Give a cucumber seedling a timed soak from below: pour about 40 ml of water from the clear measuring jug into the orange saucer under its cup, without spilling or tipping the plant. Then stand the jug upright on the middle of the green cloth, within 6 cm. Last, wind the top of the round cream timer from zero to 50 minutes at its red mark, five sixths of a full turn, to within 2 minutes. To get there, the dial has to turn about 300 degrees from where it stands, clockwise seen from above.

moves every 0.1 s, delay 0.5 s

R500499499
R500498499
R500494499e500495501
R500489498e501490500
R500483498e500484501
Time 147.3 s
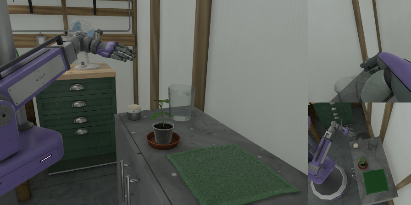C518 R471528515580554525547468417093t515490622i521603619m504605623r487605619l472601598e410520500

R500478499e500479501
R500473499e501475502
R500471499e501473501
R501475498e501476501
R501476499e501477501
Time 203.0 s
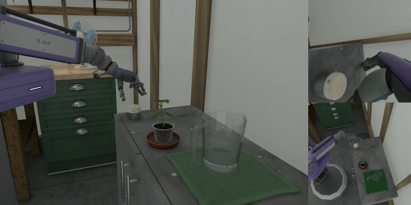C518 R477569502540580455574500567093t519493623i524602620m506605623r491534582l481534574e426520483

R500520496500501500500t500501500i500497501m500499500
R500519497t500507501i500496501m500498501r500500498l501499499
R500516499t500503500i500500501m500498500r500500499l501500500
R500511499
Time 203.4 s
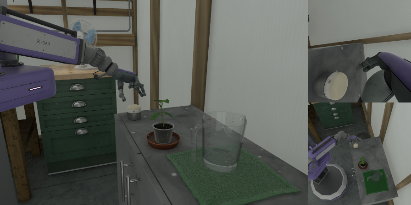C518 R477571502540580455574500567087t515497622i524597621m506600623r492531579l481533570e426523482

R500506499
Rl500500501
hold
hold
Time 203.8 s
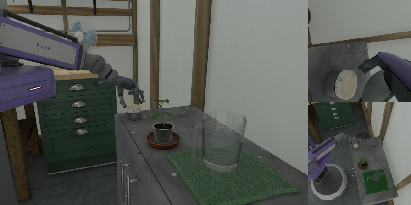C518 R477579501540580455575500566078t515501623i524592622m506596623r492531578l482532570e426529482

Rt500501500i500498500m500498500
Rt500505500i500495501m500494500
Rt500508500i500492501m500491500
Rt500510500i500490501m500490500
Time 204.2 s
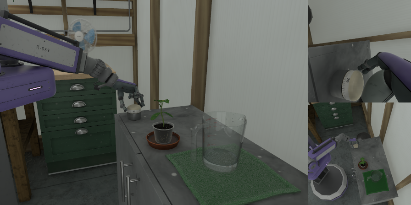C518 R477581501540580455575500566077t515502622i524593622m506594623r492531578l482532570e426530482

Rt500509500i500489500m500490500
Rt500507500i500490500m500489500
Rt500501500i499500500m500499500
Rt501517497i499495500m500495498r500499496l501500497
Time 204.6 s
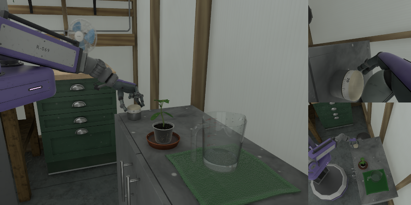C518 R477581501540580455575500566071t515504622i524590623m506590623r492531578l482532570e426530482

Rt503531494i498488500m500489497l502499496
Rt503532492i499484499m500485496r500499496
Rt503534491i498478498m500480495r500499496l502500496
Rr500499496l502500496
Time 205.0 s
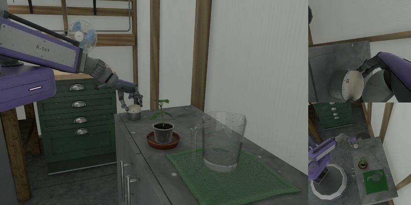C518 R477581501540580455575500566056t515509623i524582623m506579623r492531578l482532570e426530482

Rr500499496l501499496
R500500499t504534490r500499496l501499496
R500501499
R500503499r500499496l500500497
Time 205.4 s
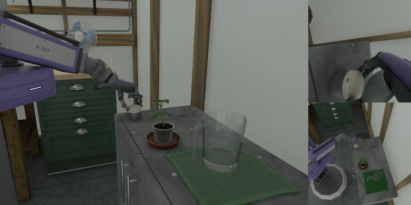C518 R477581500540580455575500566053t515513622i524583623m506580623r492530574l483531566e426530482

R500504499
R500506499t505534490r500500496l500501498
R501507499501501500500
R501507499501506500500
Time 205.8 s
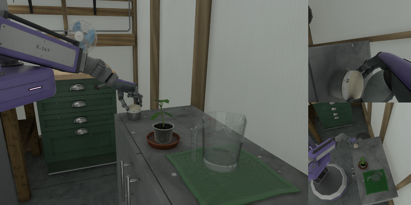C518 R477581501540580455575500566053t514513622i524582623m506579623r492529570l484530561e426530482

R502507499500513500500t505534490i499480498r500500497
R503507500500522501500
R504507499500528501500
R505507499500533501500
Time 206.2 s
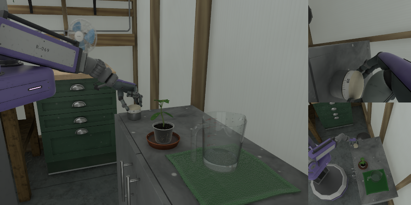C518 R477582501540580455575500566053t513513622i523582623m505579623r492528566l483531558e426531482

R506507498500536501500
R506508498500539502500
R506508497500540502500
R506508496500540501500
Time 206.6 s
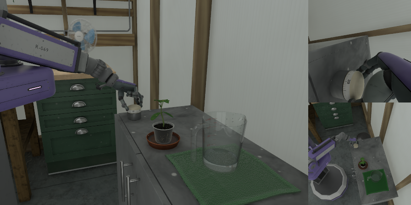C518 R477582501531580448586499551053t511513622i524582623m505580623r492529564l483531557e428532491

R505508495500539501500
R504508495500536501500
R504508495500533502500
R503508495500527502500
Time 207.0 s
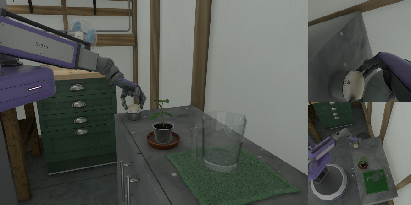C518 R477582501505580440600499507053t511513622i524582623m505580622r492528564l483531557e438533507

R502508495500522501500
R501508495501513501500
hold
R500508496501501501500
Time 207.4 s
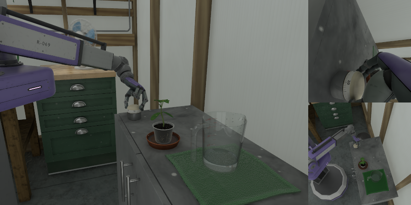C518 R478582501477580445591499460053t510512622i524581623m505579622r492528564l483531557e452533517

hold
hold
R499512496t504518497i499491499m500491498r500500499
R499515495502500502500t499500500i500499500m500499500r500501500
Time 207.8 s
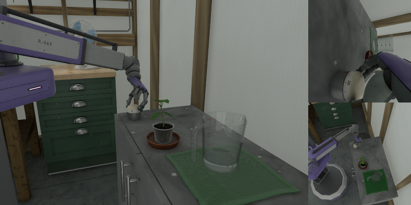C518 R478582501464580452579499438053t510512622i524581623m505579622r492528564l483531557e459533519

Rt500499500i500501500m500501500r499500500
R499506496r500500499
R499498498t502500500i500501500m501500500r500500499
R499495499i500501500m500501500
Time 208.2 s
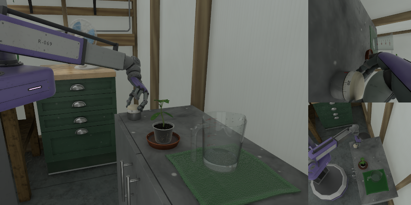C518 R478582501463580452579499438053t510512622i524581623m505579622r492528564l483531557e459534519

R500495499t501496499i500503500m500504500r500500501l500500501
R500495499500498500500t503493499i500509499m500509500r500500505l499501504
R499495500500489500500t504492499i500512498m501511500r499501509l500500506
R498495501500478500500i500509499l500500509
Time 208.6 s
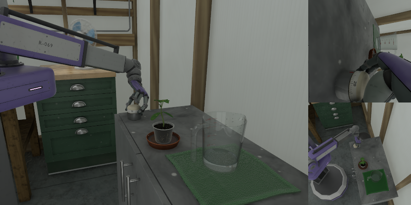C518 R478586500462580453579501438058t509509623i524583623m505581622r492529565l483531557e459536518

R496495502500466500500t502498500i500503499r499502507l500501507
R495497501500457500500i500499500
R494498501501450500500m500501501r500501503l500501502
R494499500501446500500l500500502
